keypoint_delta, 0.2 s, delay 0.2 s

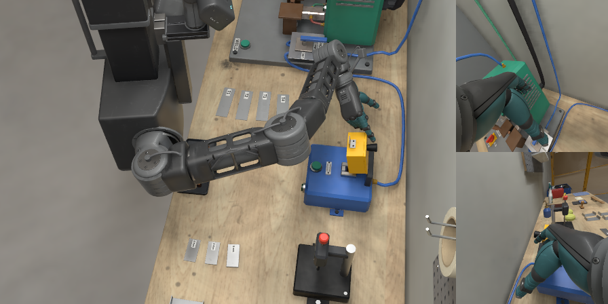R 335 1320 966, 68 72 -15, -22 1 -98, 72, tips 15 -12 123, 15 106 123, 7 43 74, -10 40 66. L 256 1111 1298, 12 99 -6, -71 4 -71, 96, tips 15 12 123, 21 -106 124, 4 -106 125, -13 -107 122. Base. Camera 1537, -5 83 55, 100 6 0

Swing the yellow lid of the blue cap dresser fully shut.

R432544513514485499510485490t500500500i500501500m500500500r500500500 L500500500 B500500500
